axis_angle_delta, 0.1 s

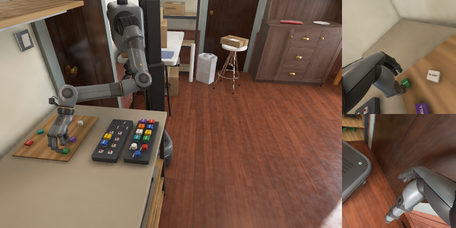R 28 -368 568, -25 1 -97, 97 0 -25, 96, tips 17 -13 122, 29 106 123, 6 107 125, -18 107 121. L 474 581 856, 3 3 -100, -52 -86 -4, 37, tips 17 -20 124, 26 -73 124, 6 -74 125, -13 -40 67. Base. Camera 271 1337 1468, -30 -76 -58, -93 36 1

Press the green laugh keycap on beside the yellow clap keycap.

left position: -0.2 0.1 -1.6; rotation: -0.35 0.91 0.23 0.1; gripper: 3.7; thumb: 0.0 0.0 0.0; index: 0.0 0.0 0.0; middle: 0.0 0.0 0.0; ring: 0.0 0.0 0.0
base: 0.0 0.0 0.0
